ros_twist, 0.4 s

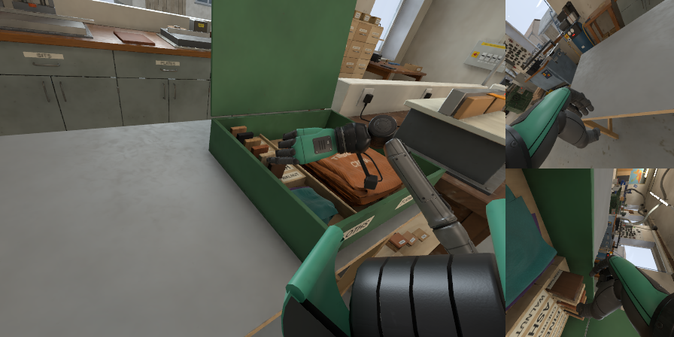R 370 -539 925, 75 -24 -61, 30 95 -1, 40, tips 15 9 124, 15 84 125, 6 44 74, -10 40 66, -21 39 59. L 355 498 971, 13 3 -99, -98 -13 -13, 35, tips 15 -22 124, 21 -72 125, 4 -71 125, -13 -72 122, -28 -74 109. Base. Head -52 26. Camera 164 -72 1213, 43 -71 -56, -76 -62 19

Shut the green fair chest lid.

right_twist: {linear: {x: -0.031, y: -0.003, z: 0.181}, angular: {x: 0.14, y: 0.29, z: -0.17}}
right_gripper: {position: 0.039}
right_thumb: {thumb_x: 0.000, thumb_y: 0.000, thumb_z: 0.000}
right_index: {index_x: 0.000, index_y: 0.000, index_z: 0.000}
right_middle: {middle_x: 0.000, middle_y: 0.000, middle_z: 0.000}
right_ring: {ring_x: 0.000, ring_y: 0.000, ring_z: 0.000}
right_little: {little_x: 0.000, little_y: 0.000, little_z: 0.000}
left_twist: {linear: {x: 0.000, y: 0.000, z: 0.000}, angular: {x: 0.00, y: 0.00, z: 0.00}}
left_gripper: {position: 0.035}
left_thumb: {thumb_x: 0.000, thumb_y: 0.000, thumb_z: 0.000}
left_index: {index_x: 0.000, index_y: 0.000, index_z: 0.000}
left_middle: {middle_x: 0.000, middle_y: 0.000, middle_z: 0.000}
left_ring: {ring_x: 0.000, ring_y: 0.000, ring_z: 0.000}
left_little: {little_x: 0.000, little_y: 0.000, little_z: 0.000}
cmd_vel: {linear: {x: 0.000, y: 0.000}, angular: {z: 0.000}}
head: {pan: 0.00, tilt: 0.00}
